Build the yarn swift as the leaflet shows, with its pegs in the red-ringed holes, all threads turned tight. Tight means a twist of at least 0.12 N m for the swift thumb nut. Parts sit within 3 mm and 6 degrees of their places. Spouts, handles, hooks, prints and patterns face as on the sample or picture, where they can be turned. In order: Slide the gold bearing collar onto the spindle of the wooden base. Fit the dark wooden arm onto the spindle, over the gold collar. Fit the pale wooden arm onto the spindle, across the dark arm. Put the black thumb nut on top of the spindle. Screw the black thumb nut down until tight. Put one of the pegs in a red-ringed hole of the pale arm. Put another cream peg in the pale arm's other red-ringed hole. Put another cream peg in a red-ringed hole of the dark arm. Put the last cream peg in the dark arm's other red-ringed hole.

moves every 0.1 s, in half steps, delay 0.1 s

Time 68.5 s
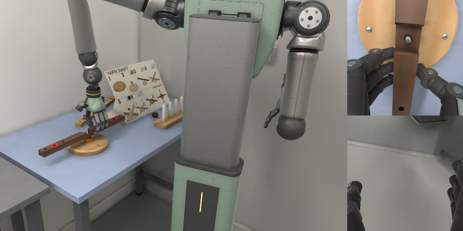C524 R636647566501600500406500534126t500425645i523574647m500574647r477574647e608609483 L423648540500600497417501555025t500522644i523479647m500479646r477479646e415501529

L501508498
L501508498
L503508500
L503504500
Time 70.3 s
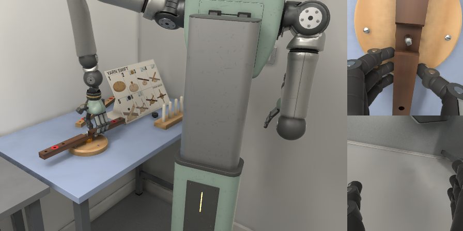C524 R636647566501600500406500534126t500425645i523574647m500574647r477574647e608609483 L423650540500600497417501555030t500525644i523477647m500477647r477476646e414503531

Lt500509500i500492500m500492500r500492500
Lt500507500m500494500r500494500
hold
L501492498r500499500
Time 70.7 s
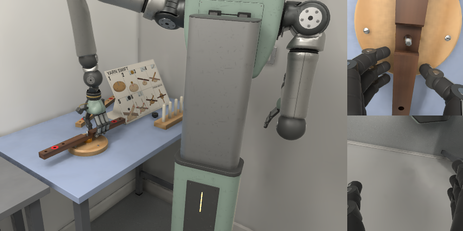C524 R636647566501600500406500534126t500425645i523574647m500574647r477574647e608609483 L423650540500600497417501555044t500532645i523469647m500470647r477469646e414503531

L501482498
L497466503500498500500
L494448508500492500500
L478446529502488501500
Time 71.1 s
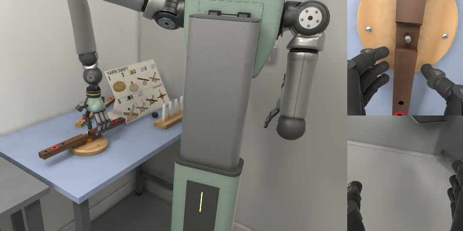C524 R636647566501600500406500534126t500425645i523574647m500574647r477574647e608609483 L422645540500600497416502554047t500533645i523468647m500469647r477469646e417497528

L455456556502486501500
L444472576500486500500e501496508
L442484587500488500500
L446490591503490500500
